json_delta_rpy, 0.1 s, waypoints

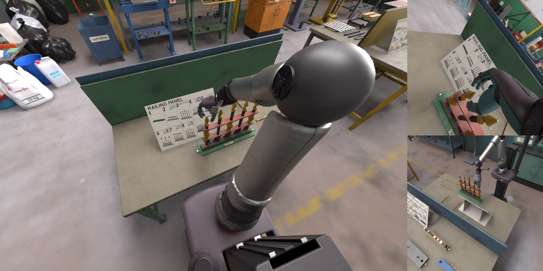R 469 -38 300, 0 -1 -100, 81 59 0, 38, tips 15 20 125, 23 74 126, 6 73 125, -10 41 66, -22 39 60. Base. Head -18 55. Camera 10 131 843, 54 -18 -82, -31 -95 0

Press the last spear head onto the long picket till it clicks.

{"arm": {"position": {"x": -3.5, "y": -2.8, "z": -30.7}, "rotation": {"roll": 0.2, "pitch": -0.3, "yaw": 0.3}, "middle": {"middle_x": 0.0, "middle_y": 0.2, "middle_z": 0.1}, "ring": {"ring_x": 0.0, "ring_y": 0.0, "ring_z": 0.1}, "little": {"little_x": 0.2, "little_y": 0.0, "little_z": 0.0}}, "base": {"forward": -0.1, "left": -0.1, "turn_left": 0.0}, "head": {"pan": -0.6, "tilt": -0.1}}
